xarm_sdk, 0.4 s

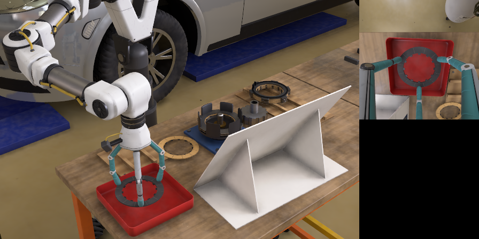R 558 -474 59, 0 0 -100, -79 61 0, 112, tips 0 -62 199, 54 33 200, -54 32 200. Base. Camera 1372 -1108 906, -61 59 -53, 71 71 -3
arm.set_servo_cartesian([557.8, -474.0, 58.8, -179.8, 0.0, -127.8])
arm.set_gripper_position(547)
arm.move_thumb(0.0, -61.6, 198.9)
arm.move_index(54.5, 32.5, 199.5)
arm.move_middle(-54.3, 31.7, 199.6)
base.move(0.0, 0.0, 0.0)

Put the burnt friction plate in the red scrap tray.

arm.set_servo_cartesian([560.5, -462.5, 39.3, -179.8, 0.0, -127.8])
arm.set_gripper_position(476)
arm.move_thumb(0.0, -29.6, 196.1)
arm.move_index(11.5, 6.5, 192.6)
arm.move_middle(-12.3, 6.7, 192.6)
